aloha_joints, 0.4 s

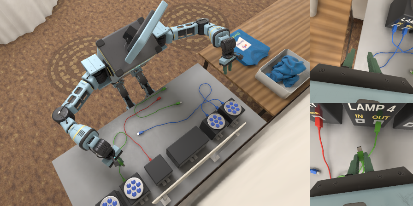R joints 124 69 -88 91 89 -73 4, 588 -446 85, 32 10 -94, 31 -95 0, 15. L joints 119 75 -69 97 84 -88 21, 548 486 162, 34 0 -94, 0 -100 0, 36. Torso joints 312. Base. Camera 917 -373 1233, -40 26 -88, 61 79 -4
[2.078, 1.312, -1.204, 1.690, 1.463, -1.540, 0.359, 0.33, 2.162, 1.211, -1.537, 1.589, 1.552, -1.269, 0.064, 0.13, 0.312, 0.000, 0.000, 0.000]

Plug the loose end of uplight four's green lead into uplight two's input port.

[2.088, 1.310, -1.198, 1.688, 1.465, -1.551, 0.358, 0.33, 2.211, 1.215, -1.632, 1.348, 1.573, -1.221, 0.031, 0.00, 0.307, 0.000, 0.000, 0.000]
